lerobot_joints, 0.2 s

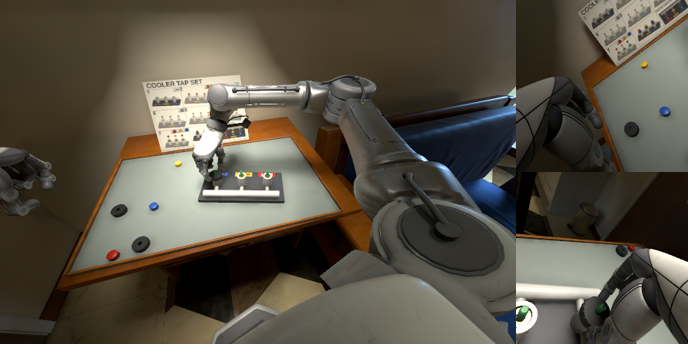R joints 78 57 -68 105 123 -69 -59, 564 -113 90, 0 0 -100, -46 89 0, 23, tips 14 23 134, 16 77 135, 7 47 79, -10 43 71. L joints 79 85 -56 120 -95 70 -137, 528 238 225, 0 0 -100, -97 26 0, 15, tips 16 -28 122, 18 -73 123, 7 -47 80, -11 -44 71. Torso joints 625. Base. Camera 128 -38 507, 62 -35 -70, -49 -87 0
{"right_j1.pos": 78.4, "right_j2.pos": 56.9, "right_j3.pos": -68.4, "right_j4.pos": 105.2, "right_j5.pos": 123.5, "right_j6.pos": -69.4, "right_j7.pos": -59.2, "right_grip.pos": 22, "right_thumb_x.pos": 14.0, "right_thumb_y.pos": 22.9, "right_thumb_z.pos": 134.2, "right_index_x.pos": 16.5, "right_index_y.pos": 76.6, "right_index_z.pos": 135.4, "right_middle_x.pos": 7.1, "right_middle_y.pos": 46.7, "right_middle_z.pos": 79.4, "right_ring_x.pos": -10.5, "right_ring_y.pos": 43.4, "right_ring_z.pos": 70.8, "left_j1.pos": 79.1, "left_j2.pos": 85.1, "left_j3.pos": -56.1, "left_j4.pos": 119.9, "left_j5.pos": -95.3, "left_j6.pos": 70.5, "left_j7.pos": -137.3, "left_grip.pos": 15, "left_thumb_x.pos": 16.0, "left_thumb_y.pos": -28.4, "left_thumb_z.pos": 122.4, "left_index_x.pos": 17.5, "left_index_y.pos": -72.8, "left_index_z.pos": 123.4, "left_middle_x.pos": 6.6, "left_middle_y.pos": -47.0, "left_middle_z.pos": 80.0, "left_ring_x.pos": -10.7, "left_ring_y.pos": -43.5, "left_ring_z.pos": 71.2, "t1.pos": 624.7, "forward.pos": 0.0, "left.pos": 0.0, "turn_left.pos": 0.0}

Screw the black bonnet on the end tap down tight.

{"right_j1.pos": 79.5, "right_j2.pos": 63.5, "right_j3.pos": -73.6, "right_j4.pos": 115.8, "right_j5.pos": 111.9, "right_j6.pos": -52.1, "right_j7.pos": -31.7, "right_grip.pos": 6, "right_thumb_x.pos": 15.0, "right_thumb_y.pos": 40.2, "right_thumb_z.pos": 130.2, "right_index_x.pos": 18.3, "right_index_y.pos": 61.1, "right_index_z.pos": 131.4, "right_middle_x.pos": 7.0, "right_middle_y.pos": 46.7, "right_middle_z.pos": 76.4, "right_ring_x.pos": -10.5, "right_ring_y.pos": 43.4, "right_ring_z.pos": 67.9, "left_j1.pos": 79.1, "left_j2.pos": 85.1, "left_j3.pos": -56.1, "left_j4.pos": 119.9, "left_j5.pos": -95.3, "left_j6.pos": 70.4, "left_j7.pos": -137.3, "left_grip.pos": 15, "left_thumb_x.pos": 15.6, "left_thumb_y.pos": -28.0, "left_thumb_z.pos": 122.4, "left_index_x.pos": 17.4, "left_index_y.pos": -72.4, "left_index_z.pos": 123.3, "left_middle_x.pos": 6.3, "left_middle_y.pos": -47.3, "left_middle_z.pos": 79.9, "left_ring_x.pos": -10.7, "left_ring_y.pos": -43.5, "left_ring_z.pos": 71.3, "t1.pos": 625.2, "forward.pos": 0.0, "left.pos": 0.1, "turn_left.pos": 0.0}
